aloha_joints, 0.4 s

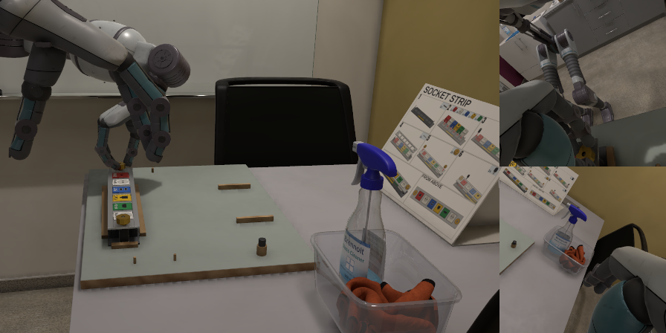R joints 109 71 -40 128 -104 98 -130, 613 -323 312, 0 0 -100, 100 0 0, 119, tips 21 -14 152, 30 130 154, 6 130 155. L joints 132 56 -101 91 124 -105 -123, 658 344 82, -1 -1 -100, 94 34 -1, 14, tips 21 -40 153, 35 -74 155, 9 -74 154. Torso joints 274. Base. Camera 638 -946 487, 24 92 -31, 97 -24 5
[2.299, 0.976, -1.762, 1.596, 2.166, -1.830, -2.147, 0.12, 0.021, -0.040, 0.153, 0.035, -0.074, 0.155, 0.009, -0.074, 0.154, 1.910, 1.232, -0.695, 2.242, -1.808, 1.710, -2.277, 1.00, 0.021, -0.014, 0.152, 0.030, 0.130, 0.154, 0.006, 0.130, 0.155, 0.274, 0.000, 0.000, 0.000]

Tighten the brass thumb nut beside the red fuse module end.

[2.305, 0.979, -1.765, 1.595, 2.175, -1.823, -2.129, 0.13, 0.021, -0.039, 0.153, 0.035, -0.075, 0.155, 0.008, -0.075, 0.154, 1.910, 1.233, -0.695, 2.243, -1.808, 1.709, -2.277, 1.00, 0.021, -0.014, 0.152, 0.030, 0.130, 0.154, 0.006, 0.130, 0.155, 0.275, 0.000, 0.000, 0.000]
